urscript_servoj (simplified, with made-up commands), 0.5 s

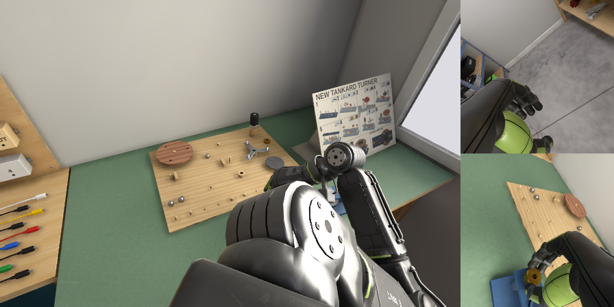R joints -46 6 90 125 84 -92 -45, 52 -494 87, 2 1 -100, 100 -7 2, 20, tips 14 29 124, 24 63 126, 6 64 125, -10 43 56, -22 42 51. L joints -47 58 92 132 68 -109 41, 221 534 284, 1 0 -100, -71 -71 -1, 41, tips 15 -19 124, 21 -75 125, 4 -75 125, -13 -75 121, -28 -76 109. Torso joints 467. Base. Head -70 40. Camera 47 -78 596, 26 -72 -64, -94 -34 0
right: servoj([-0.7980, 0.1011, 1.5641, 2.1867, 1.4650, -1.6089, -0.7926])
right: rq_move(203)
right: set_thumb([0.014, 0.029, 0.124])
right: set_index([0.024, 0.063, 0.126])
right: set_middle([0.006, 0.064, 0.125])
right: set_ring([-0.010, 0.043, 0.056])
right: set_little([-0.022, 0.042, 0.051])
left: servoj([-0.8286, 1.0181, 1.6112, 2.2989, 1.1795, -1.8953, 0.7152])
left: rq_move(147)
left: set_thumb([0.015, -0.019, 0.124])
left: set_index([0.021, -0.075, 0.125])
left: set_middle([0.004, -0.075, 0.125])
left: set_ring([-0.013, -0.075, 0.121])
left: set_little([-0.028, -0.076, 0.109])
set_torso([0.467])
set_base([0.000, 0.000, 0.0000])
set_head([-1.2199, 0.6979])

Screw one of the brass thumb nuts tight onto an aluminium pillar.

right: servoj([-0.7852, 0.0954, 1.5369, 2.2389, 1.4406, -1.6019, -0.7465])
right: rq_move(218)
right: set_thumb([0.013, 0.029, 0.124])
right: set_index([0.024, 0.062, 0.126])
right: set_middle([0.006, 0.063, 0.125])
right: set_little([-0.021, 0.041, 0.051])
left: servoj([-0.8293, 1.0196, 1.6085, 2.2968, 1.1783, -1.8934, 0.7159])
left: rq_move(148)
left: set_ring([-0.012, -0.075, 0.121])
left: set_little([-0.028, -0.077, 0.109])
set_base([0.000, 0.000, -0.0012])
